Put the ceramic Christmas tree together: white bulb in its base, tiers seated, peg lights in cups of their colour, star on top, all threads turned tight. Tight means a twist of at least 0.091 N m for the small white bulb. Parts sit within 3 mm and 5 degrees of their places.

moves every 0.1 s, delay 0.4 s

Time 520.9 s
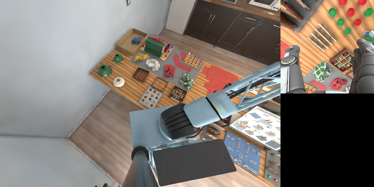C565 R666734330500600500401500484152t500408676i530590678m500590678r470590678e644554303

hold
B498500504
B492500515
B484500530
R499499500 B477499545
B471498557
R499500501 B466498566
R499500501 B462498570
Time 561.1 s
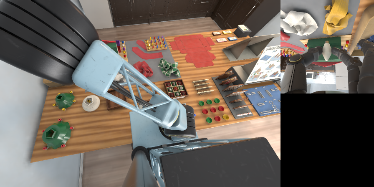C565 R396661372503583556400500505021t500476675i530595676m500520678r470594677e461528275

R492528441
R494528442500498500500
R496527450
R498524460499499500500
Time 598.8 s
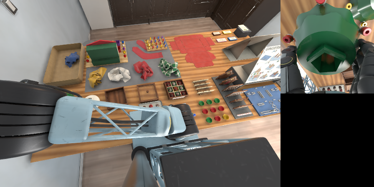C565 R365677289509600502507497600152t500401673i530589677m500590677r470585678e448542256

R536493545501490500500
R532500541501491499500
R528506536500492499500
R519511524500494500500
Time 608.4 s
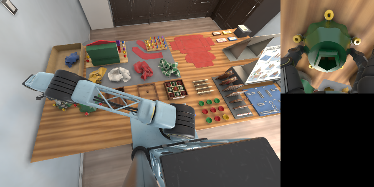C565 R329708329499600501449499586127t500422677i530620661m500572679r470619662e427588292

R500491500i500492505r500494504
R501478500i500492505m500463500r500494504
R507460499501499501500t500523502i500492505
R516446497501497500500i500492505r500496502
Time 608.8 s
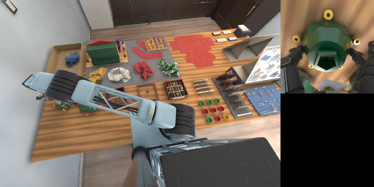C565 R329708329500600501449499586125t500423677i530612667m500571679r470611668e427588292

R524442495500494500500
R531446493500492500500
R539455494500490500500r500496502
R547460493500488499500e533443492
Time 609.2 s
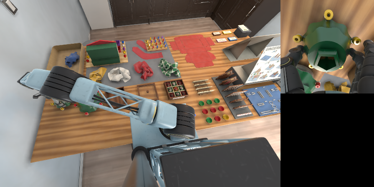C565 R332695328499600502447498585125t500423676i530603673m500571678r470606672e431577290

R553468493500487499500r500495502e535446493
R557475494500487499500e537450495
R560483495500487499500t500523503r500496501
R562490496500487499500r500496502
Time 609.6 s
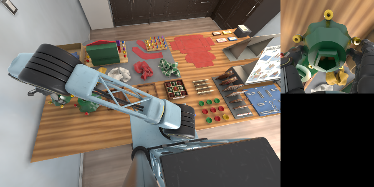C565 R346677326498600502436497577125t500423676i530599675m500571679r470602673e443552288

R560497496499489499500
R556503496499490498500
R543508498500493498500
R528511499500496499500
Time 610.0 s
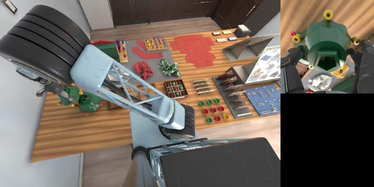C565 R370670324497600502423497564125t500423676i530599675m500571679r470597675e458533286

R514509499
R506505499
R501500500500500499500
hold
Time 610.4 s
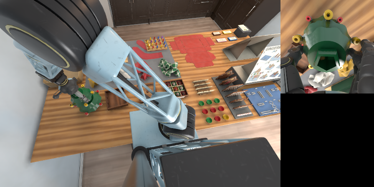C565 R388672323498600502417497555124t500423676i530599675m500571679r470595676e467525288

hold
R501504502499500501500
R501509503
R501512503
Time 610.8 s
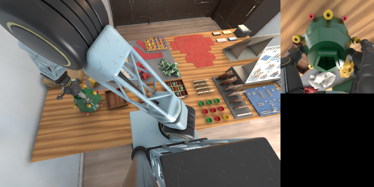C565 R389674322499600501416498555124t500423676i530599675m500571679r470595676e467525288

R500509501
R500507499
R501506500
R501504500
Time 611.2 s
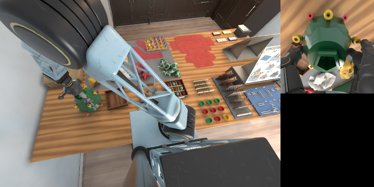C565 R389678323498600500417498555124t500423676i530599675m500571679r470595676e466527289

hold
hold
R500499500
hold
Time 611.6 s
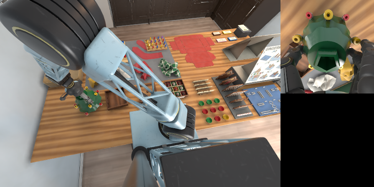C565 R389680323498600500416498555124t500423676i530599675m500571678r470595676e465528290

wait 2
Rt500522502m500465500
R501500500t500510502m500483502
Rt500499500m500500501
Rm500501500
Rt500499500
Rt500499500m500499500
Rt500498500m500500501
Rt500494501i500503498m500504501r500504498
Rt500491501i500514492m500511500r500516491
Rt500492500i500519487r500519489
